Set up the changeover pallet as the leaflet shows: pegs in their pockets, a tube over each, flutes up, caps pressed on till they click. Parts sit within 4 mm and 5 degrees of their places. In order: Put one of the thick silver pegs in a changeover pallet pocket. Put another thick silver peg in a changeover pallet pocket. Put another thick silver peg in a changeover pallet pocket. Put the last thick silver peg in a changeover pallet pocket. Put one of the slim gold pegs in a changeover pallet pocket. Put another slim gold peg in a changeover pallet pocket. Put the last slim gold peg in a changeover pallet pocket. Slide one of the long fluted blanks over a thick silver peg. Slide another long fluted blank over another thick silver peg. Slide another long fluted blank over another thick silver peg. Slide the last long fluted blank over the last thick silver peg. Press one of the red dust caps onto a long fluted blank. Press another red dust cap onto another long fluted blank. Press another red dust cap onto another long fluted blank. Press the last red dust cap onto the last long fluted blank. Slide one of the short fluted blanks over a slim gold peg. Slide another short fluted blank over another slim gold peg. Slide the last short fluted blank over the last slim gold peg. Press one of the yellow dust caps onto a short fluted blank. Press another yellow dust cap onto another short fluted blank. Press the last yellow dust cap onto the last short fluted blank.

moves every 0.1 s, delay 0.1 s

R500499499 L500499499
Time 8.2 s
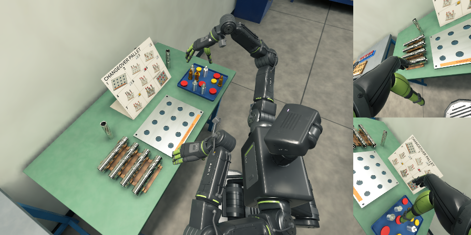C558 R525669445500600499401500513096t515488623i521606624m504606625r487607622l472604602e609666442 L508697325500600499599500488096t515512623i521394624m504394625r487393622l472396602e513656248

R500497499 L500498499
R500493499e500495500 L500493499e500494501
R500487498e500489501 L500487499e500487501
R500481498e500483501 L501482499e500481501
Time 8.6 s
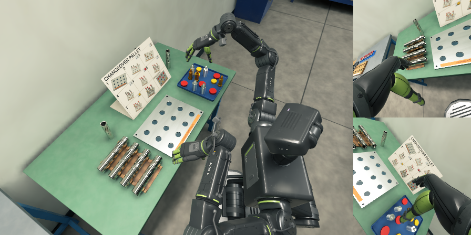C558 R525666445500600499401500513096t515488623i521606624m504606625r487607622l472604602e609663442 L508694325500600499599500488096t515512623i521394624m504394625r487393622l472396602e513653248

R500477499e500479500 L501478499e500479501
R501473499e500475498 L500473499e501477501
R501475499e500477499 L500475499e501478501
R500478499e500480500 L500478498e500480501
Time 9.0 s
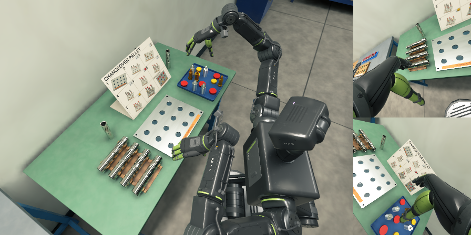C558 R525656445500600499401500513096t515488623i521606624m504606625r487607622l472604602e609653441 L508684325500600499599500488096t515512623i521394624m504394625r487393622l472396602e514643248

R500479499e500481501 L500480499e500480501
R500478499e500480500 L500479499e500480501
R500479499e500482501 L501480499e500480501
R501479498e500482501 L501480499e500480501
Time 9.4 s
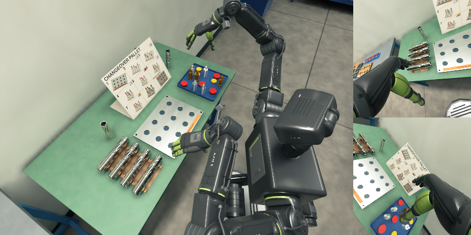C558 R525647445500600499401500513096t515488623i521606624m504606625r487607622l472604602e608644441 L508675325500600499599500488096t515512623i521394624m504394625r487393622l472396602e514635248

R501480498e500482501 L500481499e500480501
R500480499e500481500 L500480498e500480501
R500480499e500481500 L501480498e500480501
R501479498e500481501 L501480499e499480501
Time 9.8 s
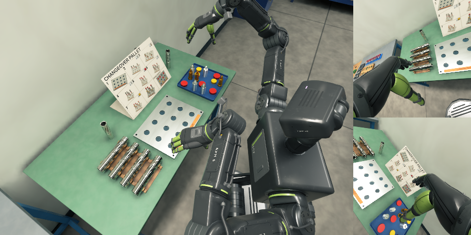C558 R525638445500600499401500513096t515488623i521606624m504606625r487607622l472604602e609635441 L508666325500600499599500488096t515512623i521394624m504394625r487393622l472396602e514626248

R501478498e500480501 L501478499e499479502
R501476499e500478500 L501476499e500478501
R501479499e500481500 L501479499e500479501
R501481499e500483501 L501482498e500481501
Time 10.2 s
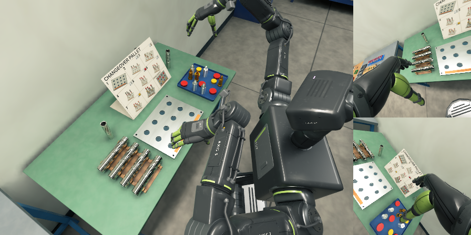C558 R525629445500600499401500513096t515488623i521606624m504606625r487607622l472604602e609626441 L508657325500600499599500488096t515512623i521394624m504394625r487393622l472396602e514617248

R501484499e500486503 L501485498e499483501
R501490498e500492503 L500490499e498488501
R501496498
hold
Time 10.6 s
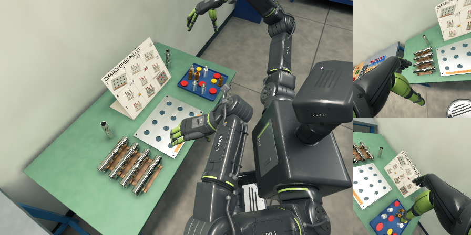C558 R525625445500600499401500513096t515488623i521606624m504606625r487607622l472604602e609622442 L507653325500600499599500488096t515512623i521394624m504394625r487393622l472396602e513612248

hold
L502498498
hold
B500501498
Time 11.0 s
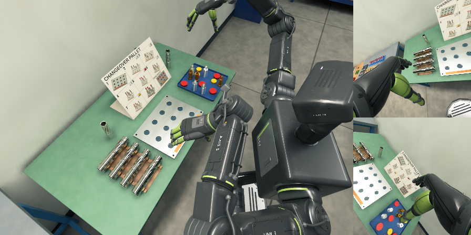C558 R525625445500600499401500513096t515488623i521606624m504606625r487607622l472604602e609622442 L508653325500600499599500488096t515512623i521394624m504394625r487393622l472396602e513612248

B502504489
B505509474
B508515457
B510519445
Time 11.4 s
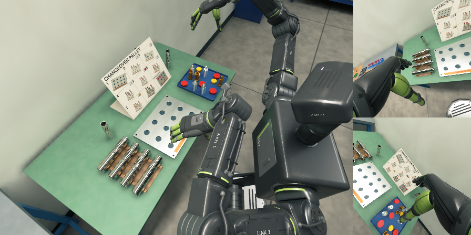C558 R533625447499600499402500520096t515488623i521606624m504606625r487607622l472604602e616622437 L507653328500600499598500481096t515512623i521394624m504394625r487393622l472396602e506612251

B512522437
B513524432
B512524433
B511522437
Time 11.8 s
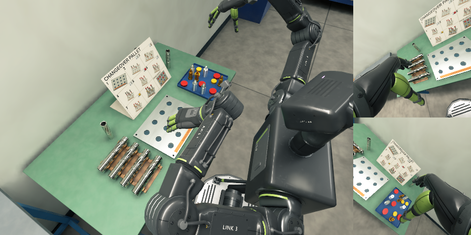C558 R553625448499600500408500539096t515488623i521606624m504606625r487607622l472604602e633622422 L504653336500600499592500462096t515512623i521394624m504394625r487393622l472396602e488612261

B510518446
B508514458
B505509474
hold
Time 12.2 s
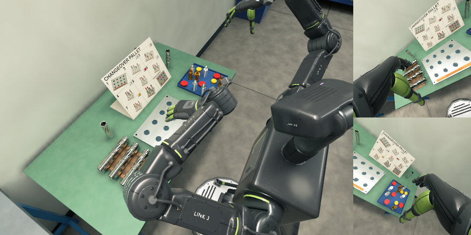C558 R567625447499600499414500551096t515488623i521606624m504606625r487607622l472604602e643622411 L503653343500600499587500450096t515512623i521394624m504394625r487393622l472396602e478612271

hold
hold
hold
hold
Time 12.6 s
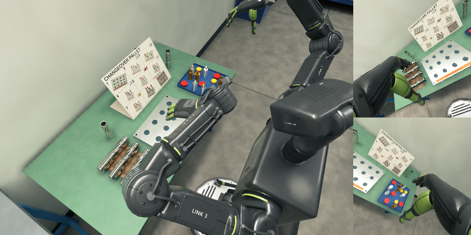C558 R567625447499600499414500551096t515488623i521606624m504606625r487607622l472604602e643622411 L504653343500600499587500450096t515512623i521394624m504394625r487393622l472396602e478612270

R499498497
hold
Ri501500500r500489501l500498501
Ri502500500m501500500r500458494l502476507
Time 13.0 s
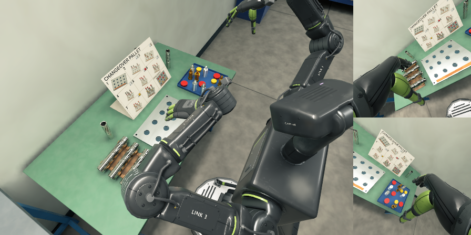C558 R567625447499600500414500551096t515488623i521606624m504606625r487604622l472604603e643622411 L503653343500600499587500450096t515512623i521394624m504394625r487393622l472396602e478612270

Rm502500500r502436467l506446496
Ri502500500m502500500r503449447l507439468
Rr502476456l504462454
Rl502488463
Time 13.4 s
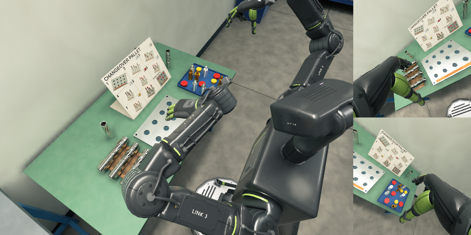C558 R567625447499600499414500551096t515488623i524605624m506606625r490540574l478538577e643622411 L504653343500600499587500450096t515512623i521394624m504394625r487393622l472396602e478612270

Rl500500483
Rt500501500i500499500m500499500r500501495l501500494
R497507499500498500500t500512501i500485501m500488500 L496500491500502500500e499497489
R492519501500495500500 L489501479500505500500e497496469
